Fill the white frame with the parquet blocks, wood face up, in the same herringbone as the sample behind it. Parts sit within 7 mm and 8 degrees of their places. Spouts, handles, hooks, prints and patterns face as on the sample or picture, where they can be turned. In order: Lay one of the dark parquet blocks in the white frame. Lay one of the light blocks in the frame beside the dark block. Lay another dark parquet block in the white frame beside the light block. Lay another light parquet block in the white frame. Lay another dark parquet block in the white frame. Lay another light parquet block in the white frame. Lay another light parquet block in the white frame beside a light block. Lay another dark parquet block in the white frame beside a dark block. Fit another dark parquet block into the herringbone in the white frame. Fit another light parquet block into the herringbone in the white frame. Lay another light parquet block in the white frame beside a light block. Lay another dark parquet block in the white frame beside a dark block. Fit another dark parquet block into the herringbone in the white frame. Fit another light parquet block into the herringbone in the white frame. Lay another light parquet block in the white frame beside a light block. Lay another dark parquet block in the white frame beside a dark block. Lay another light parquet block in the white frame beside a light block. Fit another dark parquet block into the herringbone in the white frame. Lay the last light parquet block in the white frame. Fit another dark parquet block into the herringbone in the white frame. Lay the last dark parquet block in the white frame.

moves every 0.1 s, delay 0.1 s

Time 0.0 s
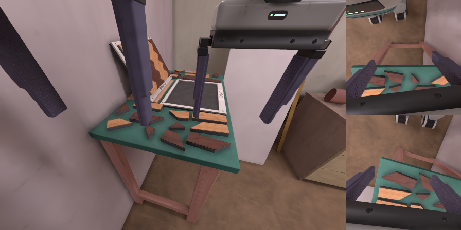C537 R534539296500600500401500513128e596486257 L478527281500600500401500513128e408480262

hold
B500500498
B500500493
B500500486
B500500478
B500500471
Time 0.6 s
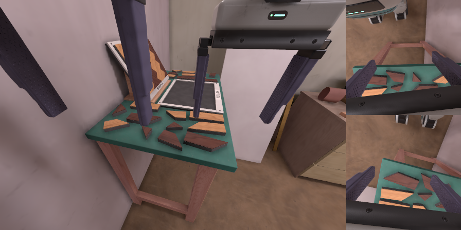C537 R534539296500600500401500514128e596486257 L478527281500600500401500513128e408480261

R501500500 B500500465
L501500500 B500500459
B500500453
B500500447
B500500442
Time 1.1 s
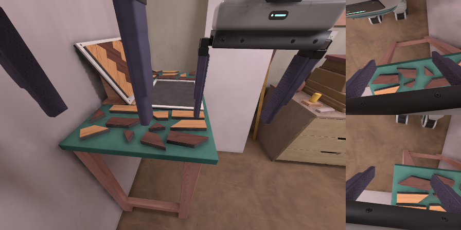C537 R534539296500600500401500514128e596486258 L478527281500600500401500513128e407480260

B500500437
B500500433
B500500429
R501500499 B500500425
B500500423
